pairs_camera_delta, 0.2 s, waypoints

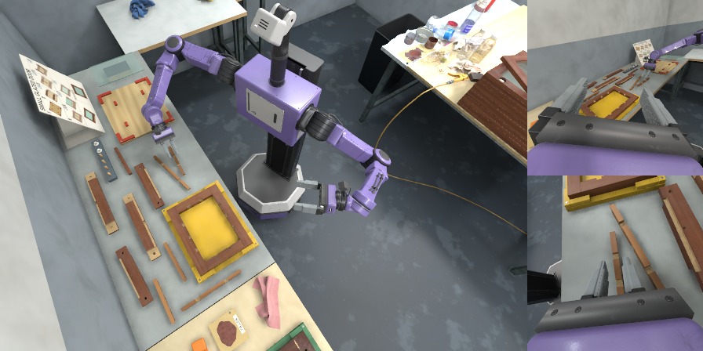R -440 -106 1298, 34 87 37, -85 45 -27, 28. L 119 66 910, -99 -13 11, 17 -69 70, 94. Base. Camera 1179, 3 -46 -89

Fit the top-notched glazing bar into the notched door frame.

R: position x=+1 y=+4 z=+4 rotation rx=+0.0 ry=+0.0 rz=+0.1 | L: position x=+0 y=+0 z=+0
